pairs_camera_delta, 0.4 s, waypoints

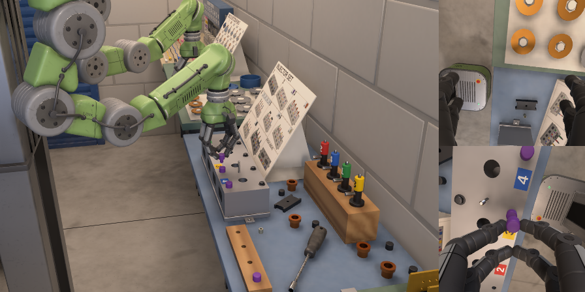R 0 14 1304, 2 92 40, -91 19 -38, 12, tips 18 -12 147, 18 16 146, -18 7 144, -18 -6 144. L -93 -241 1737, 2 91 41, 96 -13 24, 126, tips 18 74 147, 18 -74 147, -18 -74 147, -18 74 147. Base. Camera 682, -2 -91 -41

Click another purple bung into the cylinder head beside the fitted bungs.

R: position x=-20 y=-23 z=+73 rotation rx=+0.0 ry=-12.3 rz=-5.3 grip=-12 thumb thumb_x=+0 thumb_y=+9 thumb_z=-3 index index_x=+0 index_y=-12 index_z=-4 middle middle_x=+0 middle_y=-4 middle_z=-2 ring ring_x=+0 ring_y=+4 ring_z=-1 | L: position x=+0 y=+0 z=+0 | base forward=+0 left=+0 turn_left=+0.0
